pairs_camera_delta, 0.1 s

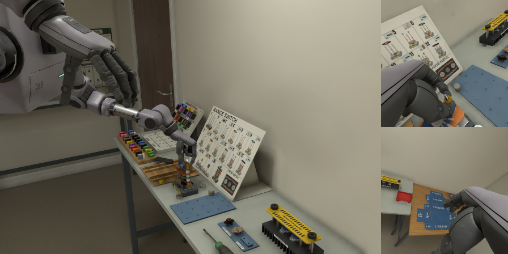R -156 -50 618, 4 94 33, 99 0 -12, 96, tips 15 -12 123, 26 105 124, 5 106 125, -16 106 122, -40 102 103. L -12 144 1458, 3 100 6, -100 3 -8, 2, tips 16 -35 124, 21 -58 125, 5 -44 66, -12 -41 59, -27 -39 54. Base. Camera 752, -4 -94 -33

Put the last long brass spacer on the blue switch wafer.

R: position x=+0 y=+0 z=+0 | L: position x=+0 y=+0 z=+0 grip=+1 thumb thumb_x=+0 thumb_y=+1 thumb_z=+0 index index_x=+0 index_y=-1 index_z=+0 middle middle_x=+0 middle_y=+0 middle_z=+0 ring ring_x=+0 ring_y=+0 ring_z=+1 little little_x=+0 little_y=+0 little_z=+0 | base forward=+0 left=+0 turn_left=+0.0
